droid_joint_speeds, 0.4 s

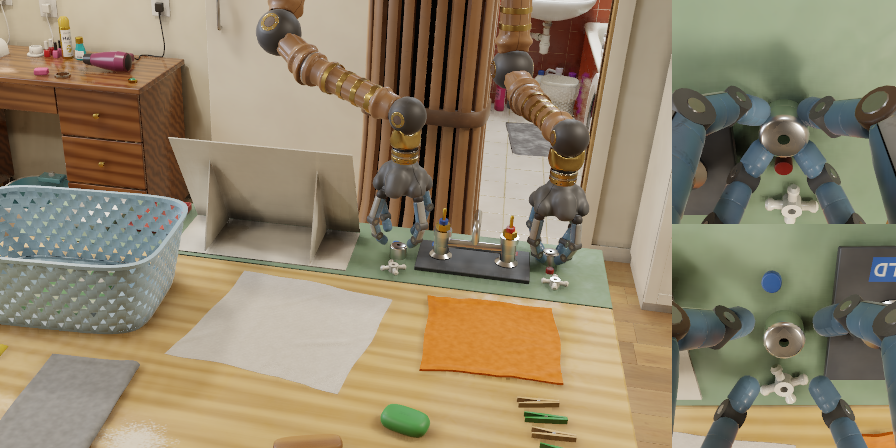R joints 14 40 -92 78 41 -79 19, 539 94 62, 0 0 -100, 63 78 0, 69, tips 0 -44 179, 44 0 179, 0 45 179, -44 0 179. L joints 2 -6 23 96 3 -91 -63, 446 433 27, 0 0 -100, -79 62 0, 34, tips 0 28 179, 28 0 179, 1 -25 179, -25 0 178. Torso joints 619. Base. Camera 2168 462 899, -85 -27 -44, -32 95 2

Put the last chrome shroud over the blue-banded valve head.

[-0.03, -0.01, 0.01, -0.07, 0.00, 0.03, -0.03, 0.69, 0.000, 0.014, 0.001, -0.013, 0.000, 0.000, 0.000, -0.015, 0.000, 0.014, 0.001, 0.001, 0.00, 0.00, 0.00, 0.00, 0.00, 0.00, 0.00, 0.90, 0.000, 0.000, 0.000, 0.000, 0.000, 0.000, 0.000, 0.000, 0.000, 0.000, 0.000, 0.000, 0.000, 0.000, 0.000, 0.000]
